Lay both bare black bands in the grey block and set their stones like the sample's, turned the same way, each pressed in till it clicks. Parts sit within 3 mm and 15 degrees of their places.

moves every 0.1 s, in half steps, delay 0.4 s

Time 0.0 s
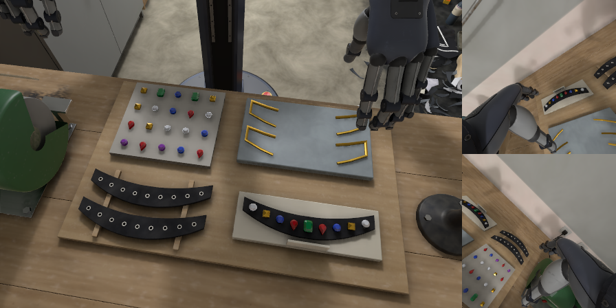C560 R443569351500600500501500400096t515488623i521606624m504606625r487607622l472604602e373553403 L542585327500600500500500600096t515512623i521394624m504394625r487393622l472396602e602575390

hold
Lm500502500
Li498500500m500519499r500511501l500502501
Li496500500m500544485r500542494l502524507
Li495500500m501555462r502563467l506554496
Lm502540457r503550448l507560468
Li498500500m502517470l505537455
Ll501511465
Lm500501494l500500486
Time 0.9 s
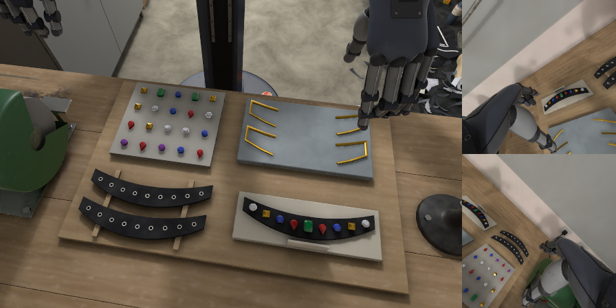C560 R443569351500600500501500400096t515488623i521606624m504606625r487607622l472604602e373553403 L542585327500600500499500600080t515512623i517394624m504440608r488439613l474424609e602575390

Lt500499500i500501500m500500495r500499495l500499494
R496500501 L494502499t500491501i500509501
R492498503 L486506498t500486501i500512501
R481496504 L473516494500502500500t500486499i500515495
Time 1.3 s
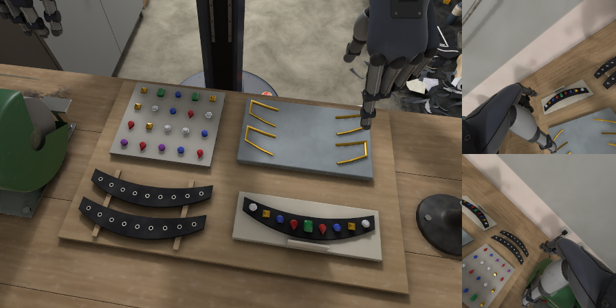C560 R443569351500600500501500400096t515488623i521606624m504606625r487607622l472604602e373553403 L542585327500600500499500600071t515512623i515395624m506457578r490461570l478462563e602575390

R469494506 L455526492t500488493i500514489
R456490508 L435534487500504500500t500487485i500513483
R444488511 L419540485500504500500t501490485i500504493
R438488512 L411546484500504500500t500496491i500503494
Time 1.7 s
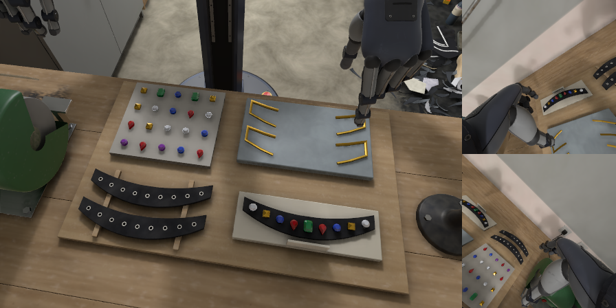C560 R441568351500600500501500400096t515488623i521606624m504606625r487607622l472604602e372553404 L539587326500600500500500600051t515499624i515409624m506457574r490460566l479461560e600576389

R436488513 L409548484500506500500t499498498i500501500
R444488511 L412548482t500494500i501508498m500500498r500500498l500500498e442512468
R456490508 L413548484498504500500t500497499i500502499m500500499r500500499l500500499
R469494506 L413550484498506500500t501493498i501506498m500500498r500500498l500500498
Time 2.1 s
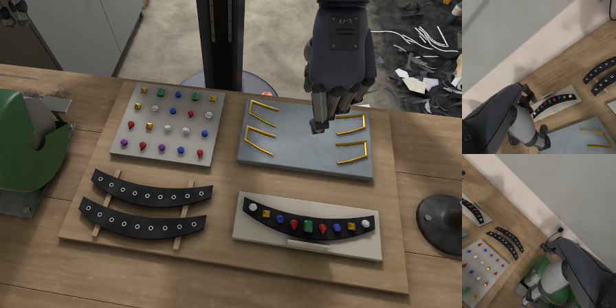C560 R429566353500600500501500400096t515488623i521606624m504606625r487607622l472604602e366557411 L522596323500600500503500600031t516485609i515420611m506457574r490460566l479461560e590579381

R481496504 L412552482500506502500t500503499i500496499m500500501r500500501l500500501
R490498503 L412552482500504502500
R498498502 L413554484498504500500t500504500
L415554484498504500500e427516486
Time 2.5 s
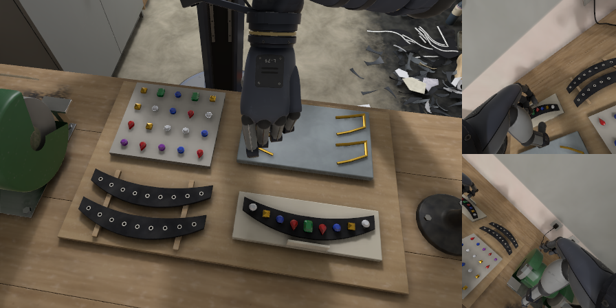C560 R419564355500600500501500400096t515488623i521606624m504606625r487607622l472604602e362560417 L503607319501600500507500600024t516481608i516426608m506457573r490460565l478461558e575583374

L417556485500506502500e429516490
L420558483498506502500
R500500500 L424562484498504500500
L433558487500504500500
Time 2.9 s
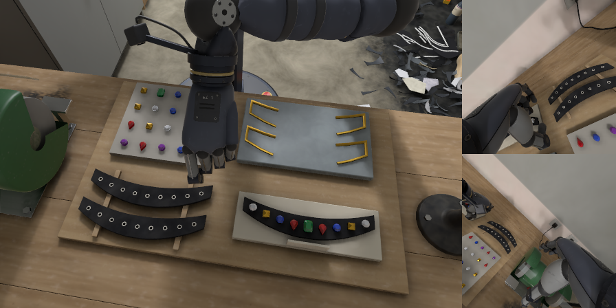C560 R418564356500600500501500400096t515488623i521606624m504606625r487607622l472604602e362560417 L483619315500600501510499599029t516484607i516422608m506457574r490460566l478461559e559587370

L447552491498504502500e451514503
L465540493498502502500e467500502
L480524495e482496502
L490510497e492494501
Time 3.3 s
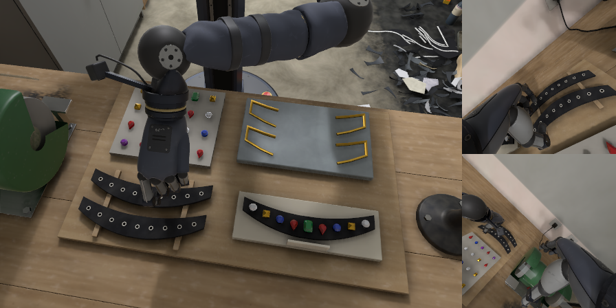C560 R418564356500600500501500400096t515488623i521606624m504606625r487607622l472604602e362560417 L466632312501600501514499599029t516484607i516422608m506457574r490460566l478461559e543593370

L496504499e496496499
Le498502500
L502500500
hold
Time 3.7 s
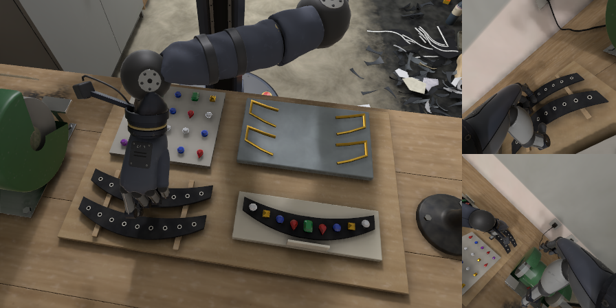C560 R418564356500600500501500400096t515488623i521606624m504606625r487607622l472604602e362560417 L460639310500600500515500599029t516484607i516422608m506457574r490460566l478461559e537592370

hold
L500502500
L498514500500502500500
L496526499
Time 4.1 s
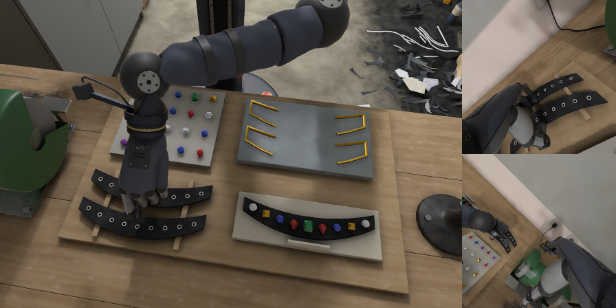C560 R418564356500600500501500400096t515488623i521606624m504606625r487607622l472604602e362560417 L460639310500600500515500599029t516484607i516422608m506457574r490460566l478461559e537592370

L496530499
L498526502
L500518502
L502510500
L502510500
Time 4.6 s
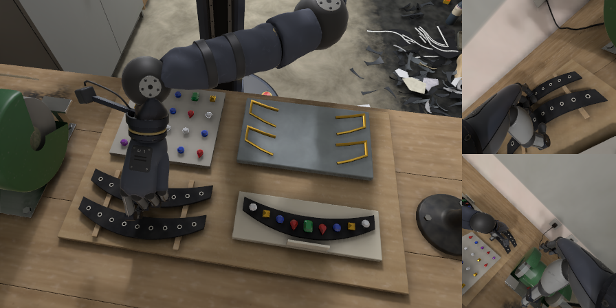C560 R418564356500600500501500400096t515488623i521606624m504606625r487607622l472604602e362560417 L460643310500600500516500599029t516484607i516422608m506457574r490460566l478461559e536595371

hold
Li500500501
Lt500495499i500504501
Lt501493499i501509501
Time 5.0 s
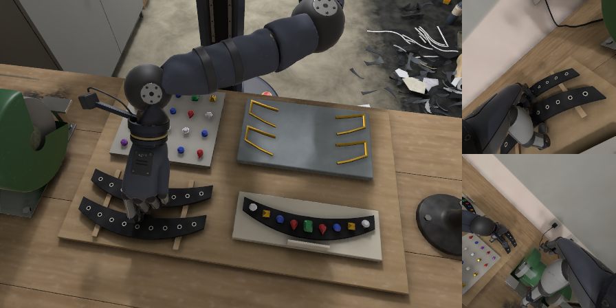C560 R418563356500600500501500400096t515488623i521606624m504606625r487607622l472604602e362560417 L459645310500600499516501599029t516484607i516422607m506457574r490460566l478461559e537596371

Li501504501
Li500504501
Lt500495499i501506498m500500499r500500499l501500499
Lt500487496i502514494m500500497r500500497l501500497
Lt502480493i504520490
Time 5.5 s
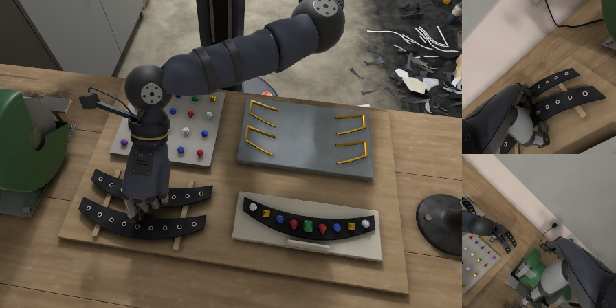C560 R418564356500600500501500400096t515488623i521606624m504606625r487607622l472604602e362560417 L459646310500600499516501599022t516479607i517427607m506457574r490460566l478461559e537596371

Lm500500497r500500497l501500497
L502506500t502479492i504521491m500500497r500500497l501500498
L502498500m500500497r500500497l500500498
L502486500m500500497r500500497l500500498
L512464504
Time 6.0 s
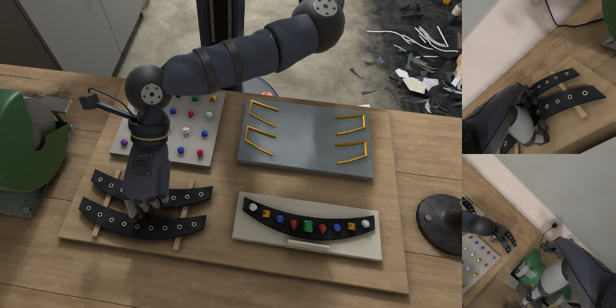C560 R418564356500600500501500400096t515488623i521606624m504606625r487607622l472604602e362560417 L459646310500600499516501599020t517478607i517428607m506457571r490460563l479461556e537596371

L527446510m500500497r500499497l500499498
L556452518e564476493
L586470524t501480492i502519491m500500497l500499498e591484496
L599488526m500499498r499499499l500499499e608496507
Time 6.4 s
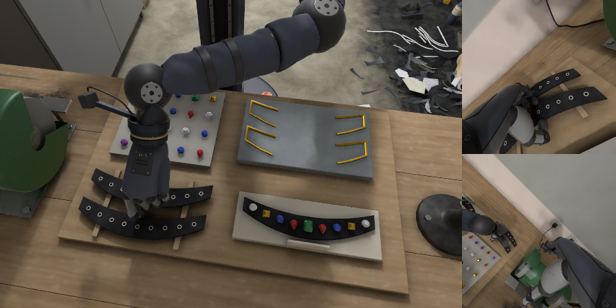C560 R418564355500600500501500400096t515488623i521606624m504606625r487607622l472604602e362560417 L460643310500600500516500599020t517478607i518429608m506456567r491460560l479461554e537596371

L603496528r499499499l500499499
L603500530t501481492m500499499l500499499
L603500530r500499499
L603500530e600498536
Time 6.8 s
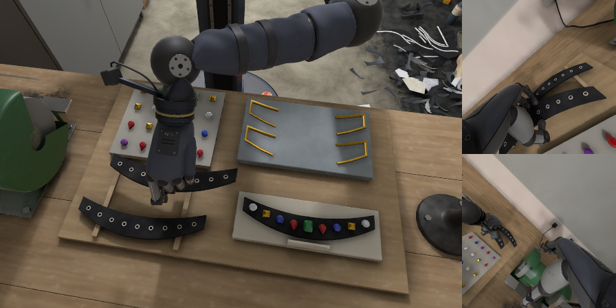C560 R418564356500600500501500400096t515488623i521606624m504606625r487607622l472604602e362560417 L477635315500600499516501599021t517478607i517429608m506456564r490459557l479459552e557591370

L603500530
L603500530
L603502528i503518492r500499500
L601502528
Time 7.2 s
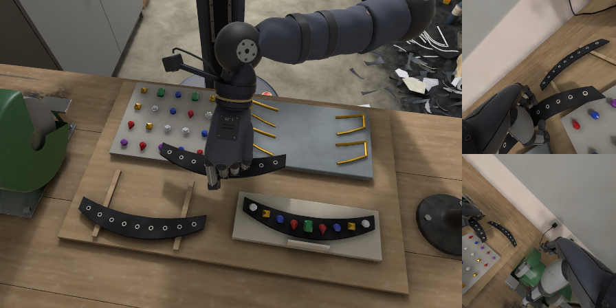C560 R418564356500600500501500400096t515488623i521606624m504606625r487607622l472604602e362560417 L500634322500600499516501599021t517478607i517429608m506455563r490458556l478458551e579592377

L597504529e578492565
L581512525e563492559
L562520519e546498549
L537522509
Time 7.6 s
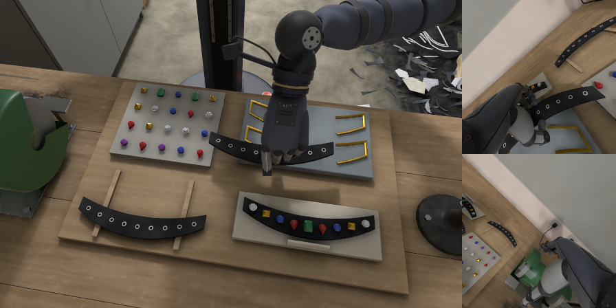C560 R418564356500600500501500400096t515488623i521606624m504606625r487607622l472604602e362560417 L523635328500600500516501599021t517478607i517429608m506455563r490457556l478458551e599593389

L516520502
L504512501
L500506500
hold
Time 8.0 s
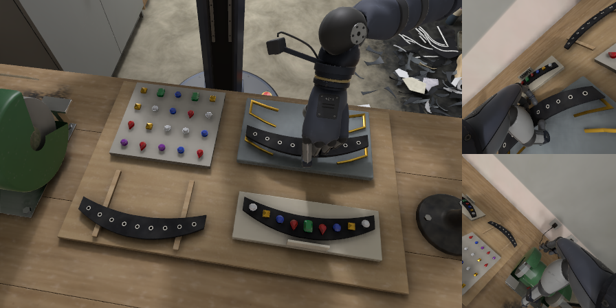C560 R418564356500600500501500400096t515488623i521606624m504606625r487607622l472604602e362560417 L537638333500600500516500599021t517478607i517429608m506455563r490457556l478458551e610592400

hold
hold
hold
hold
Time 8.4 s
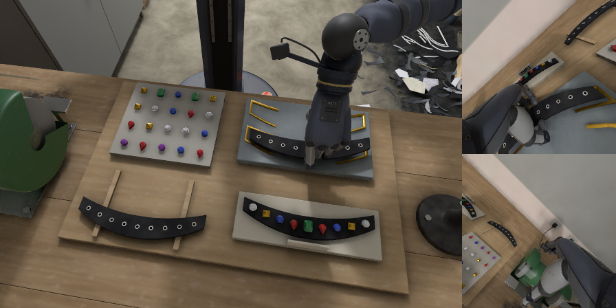C560 R418564356500600500501500400096t515488623i521606624m504606625r487607622l472604602e362560417 L537640333500600500516500599021t517478607i517429608m506455563r490457556l478458551e610593400

L498506502501502506500
L495512503503504510500
L498512502
L498510502500502502500t500482492
L498508502
L500506500
L500504500
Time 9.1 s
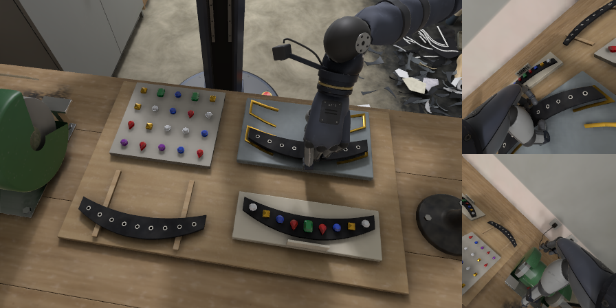C560 R418564356500600500501500400096t515488623i521606624m504606625r487607622l472604602e362560417 L537642333496600501517500598021t517478607i517429608m506455563r490457556l478458551e611593401

L500502500
hold
L500502500t500486495i503514495
Lt500495499i501505499
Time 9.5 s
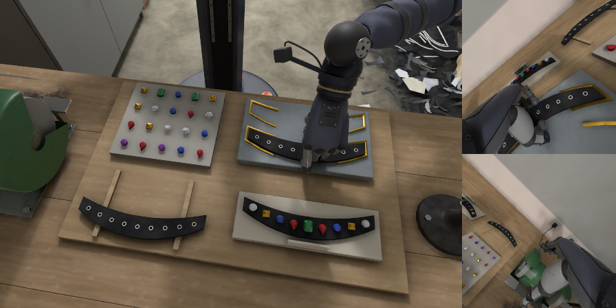C560 R418564356500600500501500400096t515488623i521606624m504606625r487607622l472604602e362560417 L536643333495600501518500598021t517478607i517429608m506455563r490457556l478458551e611594402

Lt500501500i500499500
Lt499502500i499498500
Lt498504500i499496500
Lt499504500i500496500
Lt498505501i499494500m500501505r500502503l500501504
Lt499504500m500501506r500503504l500501503
Lt499504500m500500506r500502506l501502505
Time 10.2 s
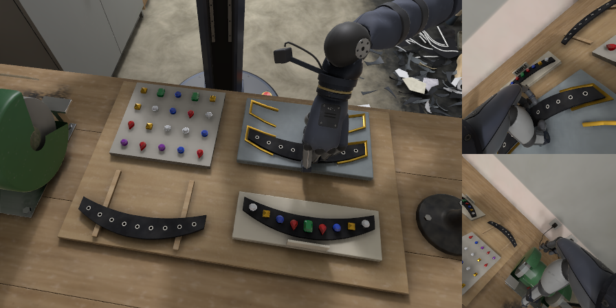C560 R418564356500600500501500400096t515488623i521606624m504606625r487607622l472604602e362560417 L536644333495600501518500598023t517480607i516427608m506455563r490457556l478458551e611595402

Li500500499m500500506l500500503
Lt500503500i500501500m500500505l500500503
Lr500500502l500500502
Lm500500502r500500502
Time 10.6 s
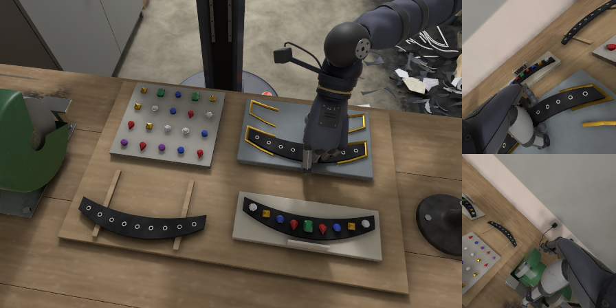C560 R418564356500600500501500400096t515488623i521606624m504606625r487607622l472604602e362560417 L536644333495600501518500598030t515484607i516421608m506456568r490460559l478459554e611594402

Lr500500502l500500501
Lr500500502l500500501
L500500502
L500492502
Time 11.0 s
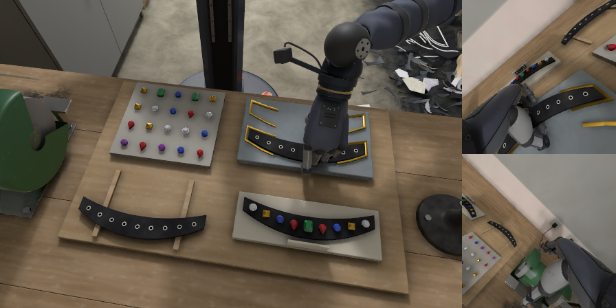C560 R418564356500600500501500400096t515488623i521606624m504606625r487607622l472604602e362560417 L536644333495600501518500598030t515484607i516422608m506456574r490460565l478460558e611594402

L500482500t501502499l501501501
L493462495t501499499
L477450491t500498499
L451456477
L426470464500498498500
L413482458e425494429
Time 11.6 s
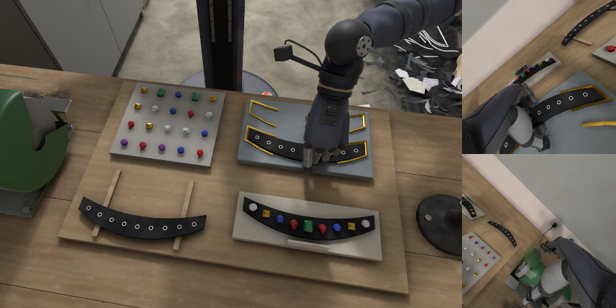C560 R418564356500600500501500400096t515488623i521606624m504606625r487607622l472604602e362560417 L536641333495600501518500598032t516486607i516422608m506456574r490460566l479461559e611593401

L407494457e420494435
L407500457498500498500e413496440
L409500457
L409498457498498498500
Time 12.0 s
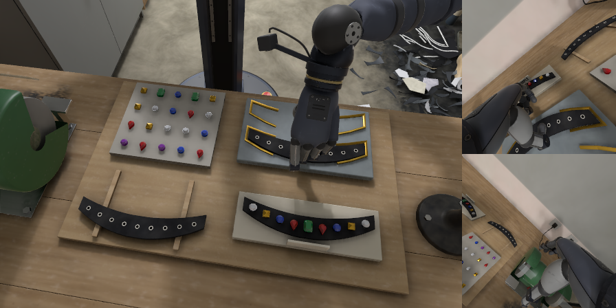C560 R418564356500600500501500400096t515488623i521606624m504606625r487607622l472604602e362560417 L524632327496600501518499598029t516484607i516422608m506456574r490460566l479461559e599591388

L409500457
L407500457
L407500455498500500500e401490474
L409500455
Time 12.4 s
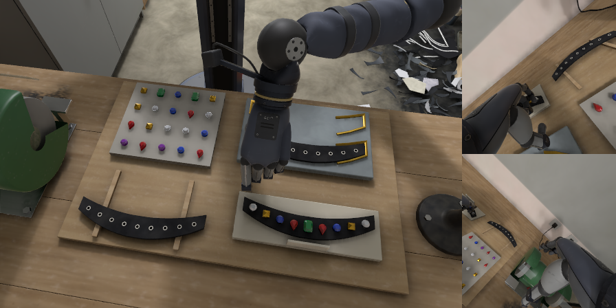C560 R418564356500600500501500400096t515488623i521606624m504606625r487607622l472604602e362560417 L503632317497600501517499598029t516484607i516422608m506456574r490460566l479461559e578591376

L409500457498498498500
L409504457
L413508460e386480507
L432518467496500499500e402480511
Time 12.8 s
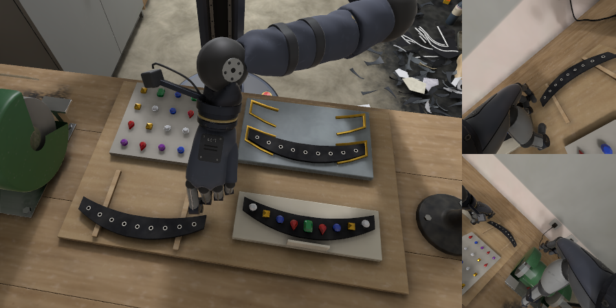C560 R418564356500600500501500400096t515488623i521606624m504606625r487607622l472604602e362560417 L485632309498600501517499599029t516484607i516422608m506456574r490460566l479461559e561590371

L453524473
L474526484
L493522493
L500514498
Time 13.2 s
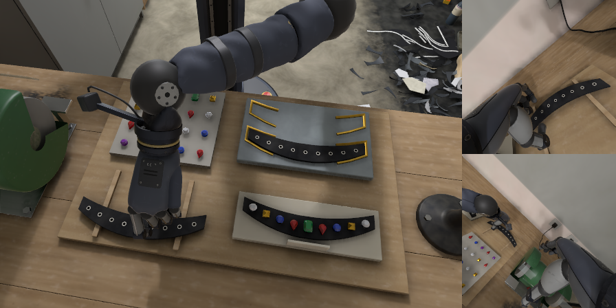C560 R418564356500600500501500400096t515488623i521606624m504606625r487607622l472604602e362560417 L463634298500600501516499599029t516484607i516422608m506456574r490460566l479461559e530586371

hold
hold
hold
hold
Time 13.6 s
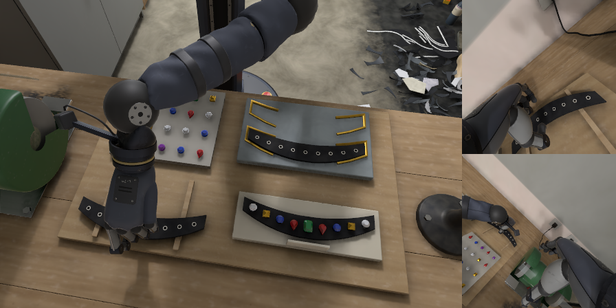C560 R418564356500600500501500400096t515488623i521606624m504606625r487607622l472604602e362560417 L458639296500600500516500599029t516484607i516422608m506456574r490460566l479461559e523588373

hold
L498514498
L496528497
L496530499
L498524500
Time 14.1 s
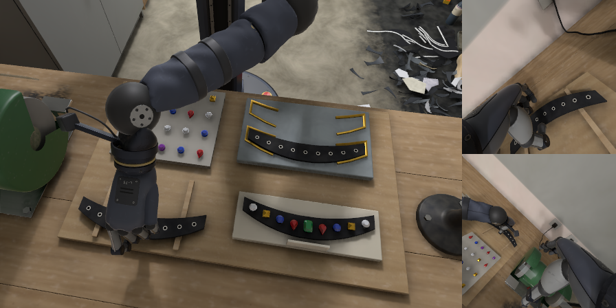C560 R418564356500600500501500400096t515488623i521606624m504606625r487607622l472604602e362560417 L458639296500600500516500599029t516484607i516422608m506456574r490460566l479461559e523588373

L500518500
L500510500
hold
hold
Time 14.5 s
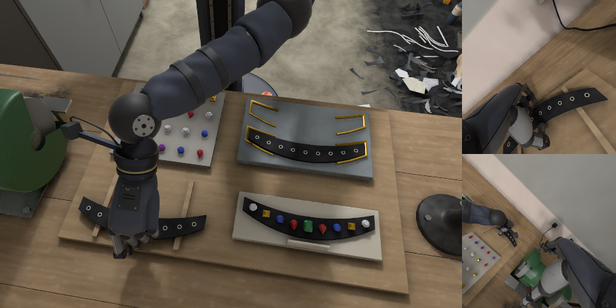C560 R418564356500600500501500400096t515488623i521606624m504606625r487607622l472604602e362560417 L457645295500600500516500599029t516484607i516422608m506456574r490460566l479461559e521591374

Lt501497500i501504500
Lt501495500i501505500
Li501505500
Lt500496500i500505500
Lt500499500i500505500
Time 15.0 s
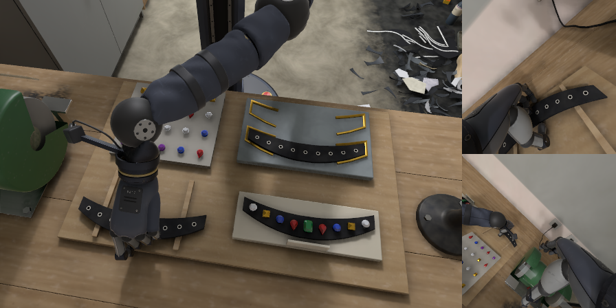C560 R418564356500600500501500400096t515488623i521606624m504606625r487607622l472604602e362560417 L457646295500600500516500599029t516484607i516422608m506456574r490460566l479461559e521592374

Lt500494498i501507497m500500499r500500499l500500499
Lt501486495i502514493m500500497r500500497l500500497
Lt502479492i504519490l501500497
Lt502480493i503518492m500500497r500500497
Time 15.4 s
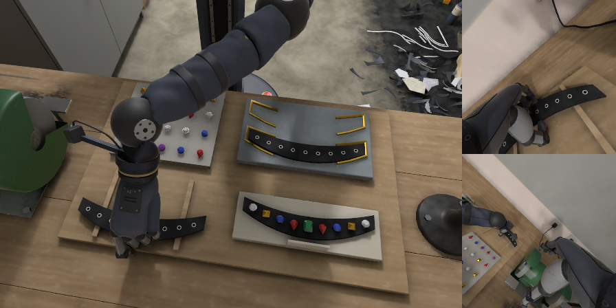C560 R418564356500600500501500400096t515488623i521606624m504606625r487607622l472604602e362560417 L457646295500600500516500599022t516480607i517428608m506456574r490460566l479461559e521592374

Lt503478493i504520492m500500497r500500497l501499497
Lt503479493m500500497
L500492500m500500497r500500497l500500498
L502480502t503480493i501519492m500500497r500500497l500500498
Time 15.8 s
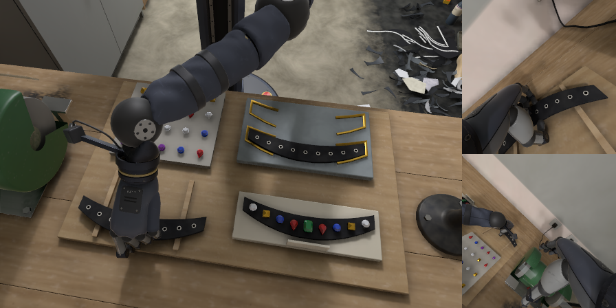C560 R418564356500600500501500400096t515488623i521606624m504606625r487607622l472604602e362560417 L457646295500600500516500599019t516478606i517430606m506456571r490460563l479461557e521592374

L509462505t503481493i500518492m500500497l500500498
L519448511t503482494i501517493m500500497r500499498l500499498
L541454528t502483494i502517493m500500497
L565466543t501484494i502516493m500499498r499499499l500499499e606482478
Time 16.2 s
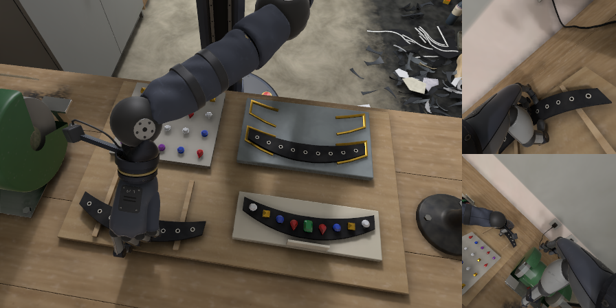C560 R418564356500600500501500400096t515488623i521606624m504606625r487607622l472604602e362560417 L457644295500600500516500599019t516478606i519430607m506456567r491460559l479460554e522591374

L580482551t501484495r499499499l500499499e619490488
L585494556i503515494m500499499e613500497
L587500558t501485495r500499499e610502507
L585502558r500498499e605496514
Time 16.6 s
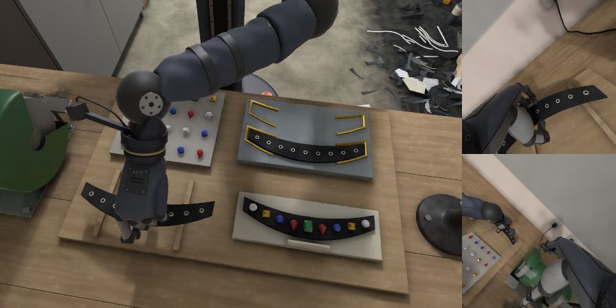C560 R418564356500600500501500400096t515488623i521606624m504606625r487607622l472604602e362560417 L465635301500600499516501599020t517478606i517430607m506456563r490459557l479459552e538587370

L585502558i502514494e596498519
Re500500502 L587500556t501486495
L585500556
L585500558
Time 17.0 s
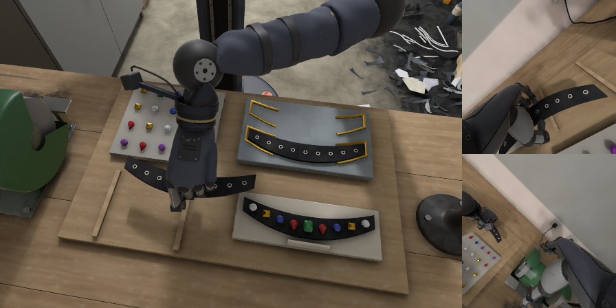C560 R418564356500600500501500400096t515488623i521606624m504606625r487607622l472604602e362560417 L484634314499600499516501599020t517478607i518430607m506455563r490458556l478459551e563586371

L585502558
L585502556502500498500
L585502556
L585500556
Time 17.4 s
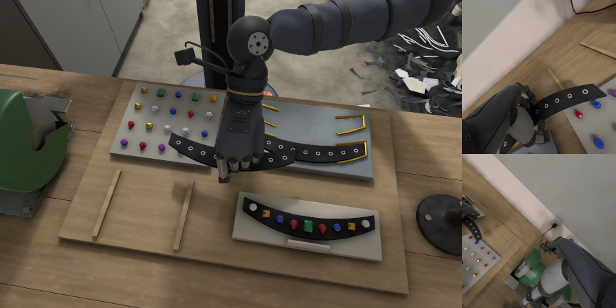C560 R418564356500600500501500400096t515488623i521606624m504606625r487607622l472604602e362560418 L501634325499600499516501599020t517478606i517430607m506455562r490457556l478459551e579586376

L585502556e575490571
L581506555
L568512546
L552520535
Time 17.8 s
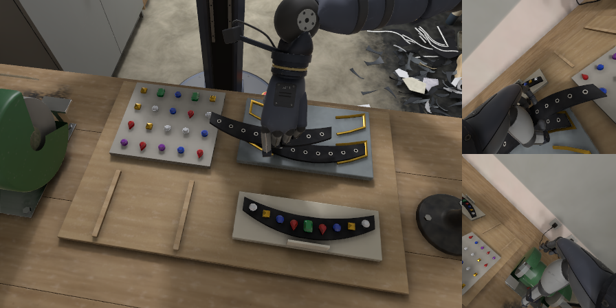C560 R418564356500600500501500400096t515488623i521606624m504606625r487607622l472604602e362560418 L520634337500600499516501599020t517478606i517430607m506455562r490457556l478459551e598587388

L532522520
L513520508
L504512503
L500506500
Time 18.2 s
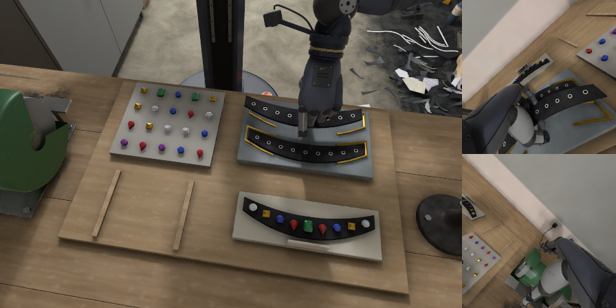C560 R418564356500600500501500400096t515488623i521606624m504606625r487607622l472604602e362560418 L537637349500600499516501599020t517478606i517430607m506455562r490457556l478459551e616587407

hold
hold
hold
hold
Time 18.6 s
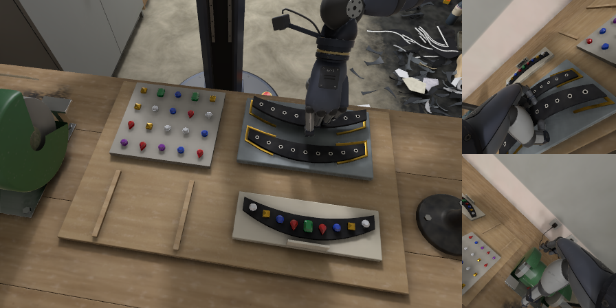C560 R418564356500600500501500400096t515488623i521606624m504606625r487607622l472604602e362560418 L539640350500600500516500599020t517478606i517430607m506455562r490457556l478459551e617588409

hold
L500506500
L500514502498500500500
L500516502
L500512500
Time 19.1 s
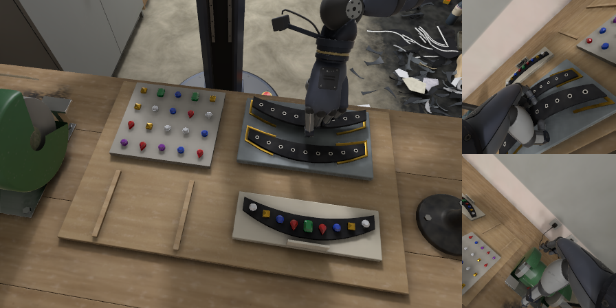C560 R418564356500600500501500400096t515488623i521606624m504606625r487607622l472604602e362560418 L539640350500600500516500599020t517478606i517430607m506455562r490457556l478459551e617588409

L500508500
L500506500
L500504500
L500504500
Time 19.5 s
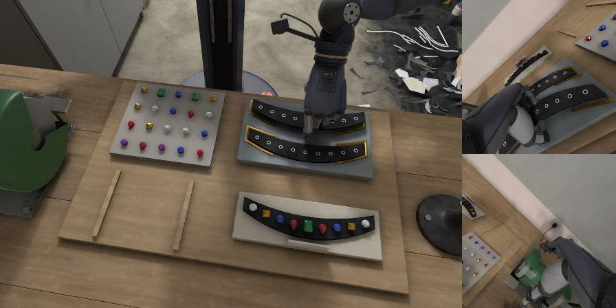C560 R418564356500600500501500400096t515488623i521606624m504606625r487607622l472604602e362560418 L539642350500600499516501599020t517478606i517430607m506455562r490457556l478459551e617589409

hold
Lt501489497i502511496
Lt500496499i500504499
Lt500501500i500499500
